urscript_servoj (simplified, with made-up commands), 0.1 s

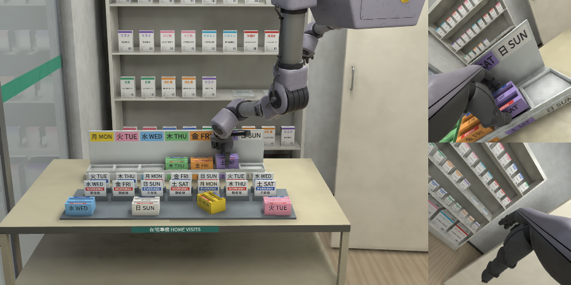R joints 65 13 7 124 25 -123, 768 -443 308, 25 -39 -89, 82 -40 41, 96, tips 15 -12 123, 26 105 124, 5 106 125, -16 106 122, -40 102 103. L joints 2 -6 74 29 -36 -47, 480 141 75, 16 -11 -98, -87 46 -20, 51, tips 15 -12 124, 23 -78 126, 5 -78 125, -12 -42 56, -28 -40 51. Torso joints 805. Base. Camera -1065 1106 700, 82 -49 -30, -51 -86 0
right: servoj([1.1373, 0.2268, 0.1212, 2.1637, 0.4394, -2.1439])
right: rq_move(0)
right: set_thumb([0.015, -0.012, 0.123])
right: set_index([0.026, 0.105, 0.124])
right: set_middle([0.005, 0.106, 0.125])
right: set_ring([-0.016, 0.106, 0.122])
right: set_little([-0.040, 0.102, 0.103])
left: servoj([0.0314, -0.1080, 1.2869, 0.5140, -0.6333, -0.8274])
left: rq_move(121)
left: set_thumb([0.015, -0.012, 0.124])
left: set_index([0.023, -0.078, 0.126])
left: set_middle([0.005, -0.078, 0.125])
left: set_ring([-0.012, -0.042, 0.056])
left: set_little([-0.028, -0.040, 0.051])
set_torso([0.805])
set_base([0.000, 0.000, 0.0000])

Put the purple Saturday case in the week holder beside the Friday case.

left: servoj([0.0432, -0.1035, 1.2489, 0.5367, -0.6097, -0.8502])
left: rq_move(159)
left: set_thumb([0.016, -0.024, 0.123])
left: set_index([0.023, -0.072, 0.125])
left: set_middle([0.005, -0.072, 0.124])
left: set_ring([-0.012, -0.043, 0.056])
left: set_little([-0.027, -0.040, 0.051])
